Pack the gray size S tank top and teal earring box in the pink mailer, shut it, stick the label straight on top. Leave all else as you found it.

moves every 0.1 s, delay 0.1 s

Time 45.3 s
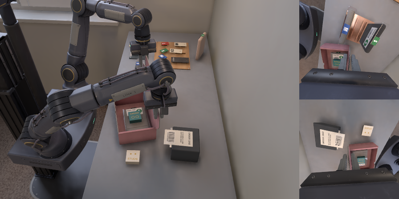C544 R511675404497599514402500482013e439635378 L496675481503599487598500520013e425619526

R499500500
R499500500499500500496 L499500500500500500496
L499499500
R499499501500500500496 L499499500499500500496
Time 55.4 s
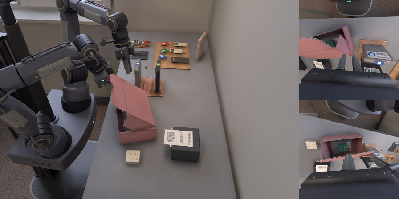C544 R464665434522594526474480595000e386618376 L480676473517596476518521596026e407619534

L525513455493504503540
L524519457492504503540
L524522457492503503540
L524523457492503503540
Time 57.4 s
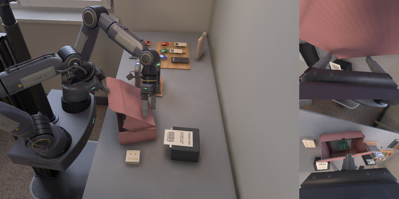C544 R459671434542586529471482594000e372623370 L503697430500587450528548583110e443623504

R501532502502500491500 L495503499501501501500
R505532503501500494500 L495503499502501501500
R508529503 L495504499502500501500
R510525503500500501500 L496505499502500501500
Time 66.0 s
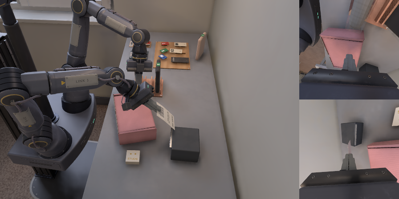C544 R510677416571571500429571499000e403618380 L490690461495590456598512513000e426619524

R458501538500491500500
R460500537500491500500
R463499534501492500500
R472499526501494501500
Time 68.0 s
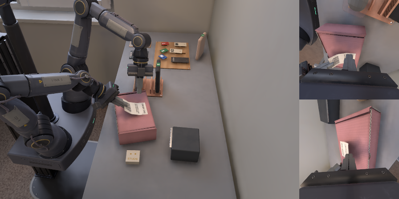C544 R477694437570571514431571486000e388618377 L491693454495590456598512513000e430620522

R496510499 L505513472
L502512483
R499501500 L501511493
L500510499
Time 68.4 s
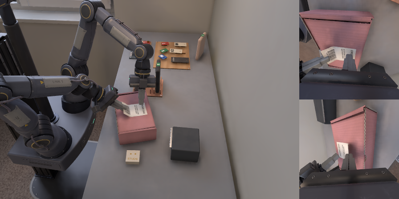C544 R476698436569571514431571486000e389618377 L493699444494590456598512513000e438621516

L499509500
L499505500
L499504500
hold
L498503500
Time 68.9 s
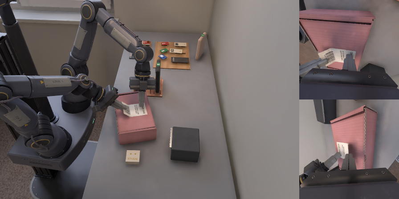C544 R476698436569571514431571486000e390618378 L493701443495590456598512513000e439622515

L496499500
L493495499
L485493498
L480494497
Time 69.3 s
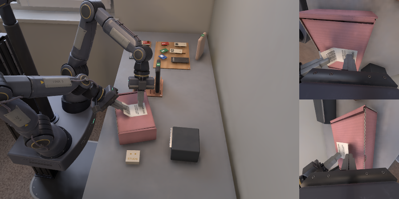C544 R476698436569571514431571486000e389618378 L492700443495590456598512513000e438622516

L481499497
L487504497
L492507498
L495508500
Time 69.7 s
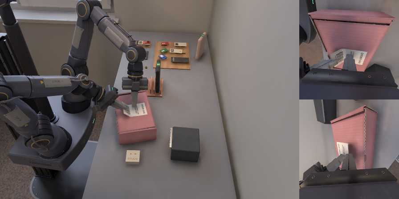C544 R476698436569571514431571486000e389618378 L485700442495590456598512513000e434620517

hold
L498505501
hold
hold
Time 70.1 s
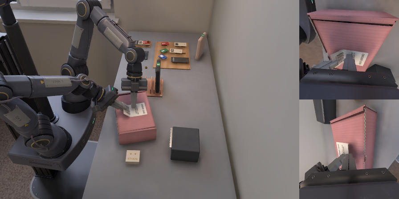C544 R476698436569571514430570486000e390618378 L485701442495590456598512513000e434620517

R499498501500500499510 L498504501
hold
hold
hold
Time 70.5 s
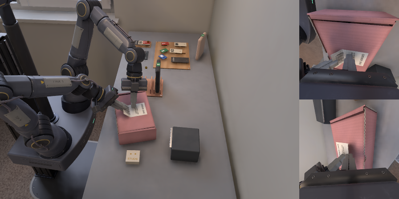C544 R476698436569571514430570486000e390618378 L484701442495590456598512513000e434620517

hold
R498499500
hold
hold
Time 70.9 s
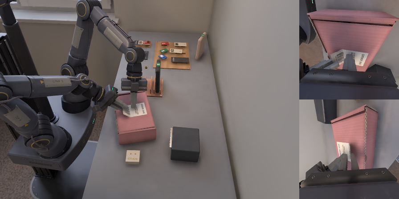C544 R476697437570570514431571486010e390618378 L484701442495590456598512513000e434620517

hold
hold
R496500499
R490500498
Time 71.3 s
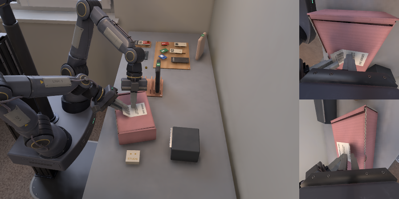C544 R476698436570570514431571486010e389618378 L484701442495590456598512513000e434620517

R486498496
R484495492
R489488484
R498479474
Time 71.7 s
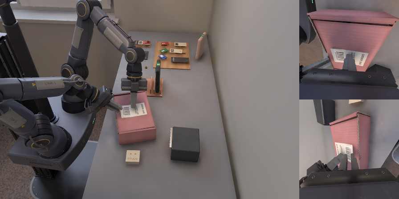C544 R470696433570570514431571486010e383619375 L484701442495590456598512513000e434620517

R507475467500500500540 L497500500
R514474464500500500540 L495494500
R520475463500500499540 L488490498
R523477464500500498540 L479490496
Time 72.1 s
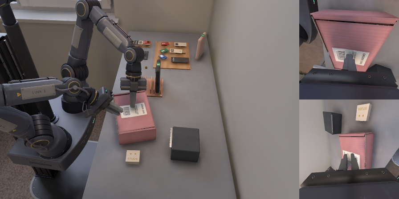C544 R473687421570570514431571486010e370623371 L484700442495590456598512513000e433620517

R526477463500500498540 L477496496
R526478464500500498540 L483504498
R526479465499500498540 L490510499
R525480466499500498540 L494511499
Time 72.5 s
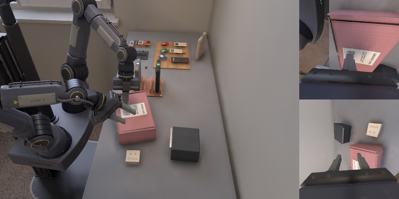C544 R486676403571569515433573487050e370623370 L475699440495590456598512513000e428619519

R521482471500500498540 L497509500
R515487480500500498540
R508493490500500499536
R502498497
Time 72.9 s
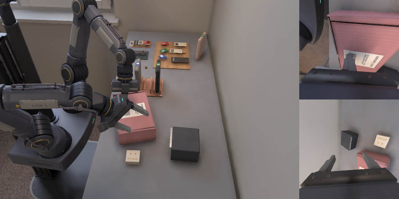C544 R494670392573567515434574487090e374622372 L474701440495590456598512513000e429619519

hold
R499499500
hold
hold
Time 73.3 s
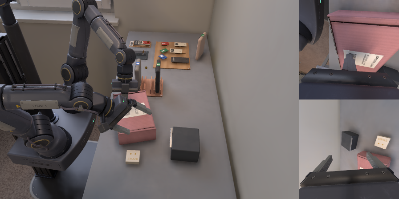C544 R494670392573567515434574487110e375621372 L474701440495590456598512513000e429619519

hold
L499498500
L501492501
L511490503
L523492505
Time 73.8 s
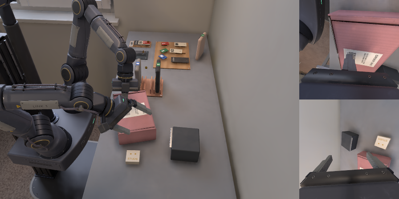C544 R494670392573567515434574487110e375622372 L475700440495590456598512513000e428619519

L534496507
L539498508
L531502507e516505490
L519505505
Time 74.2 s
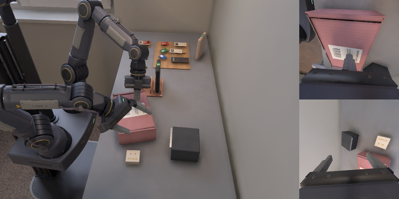C544 R494670392573567515434574487110e375621372 L490698443494590456598513513000e435621517

L507508502
L501509501500499500500
L499506500
hold
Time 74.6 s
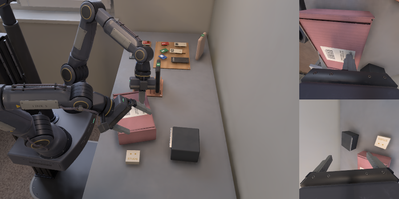C544 R494669392573567515434574487110e374622372 L493701443495590456598512514000e438622515

hold
L499497500
L498489502501500500540
L496475508503498500540
L493467517506494500540
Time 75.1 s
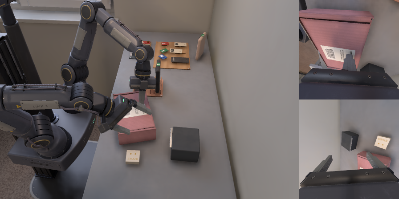C544 R495670392573567515434574487110e375622372 L493699444494590457598513514000e438621515

L490467529511491500540
L487470538515488501540
L486470543516487501540
L486471543517487501540
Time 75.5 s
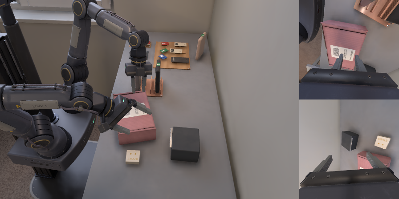C544 R494670392573567515434574487110e374622372 L490685455499595470595510528043e428619519

L487472542517487502540
L487474539515487502538
L489481529511491501500
L493487519508495500500
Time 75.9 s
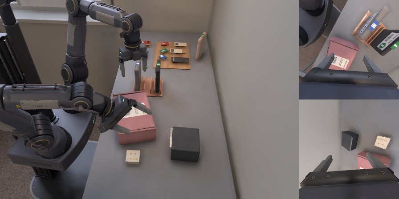C544 R494670392573567515434574487110e375622372 L484673473500600493588503547101e421618523

L497493509504497500500
hold
L499500501
hold
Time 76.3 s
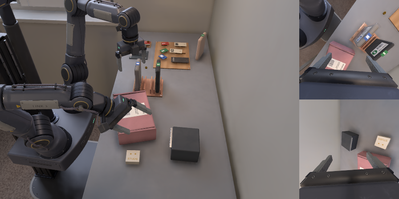C544 R494670392573567515434574487110e375622372 L482670478500600500585500552110e419618524

hold
hold
hold
hold
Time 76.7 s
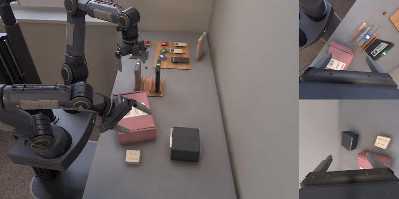C544 R494670392573567515434574487110e375622372 L482670478500600500585500552110e419618524

hold
hold
hold
hold
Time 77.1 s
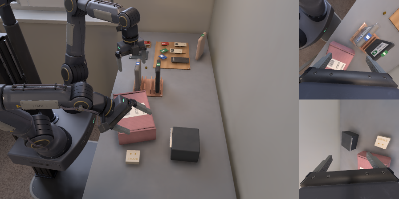C544 R494670392573567515434574487110e375622372 L482670478500600500585500552110e419618524

done
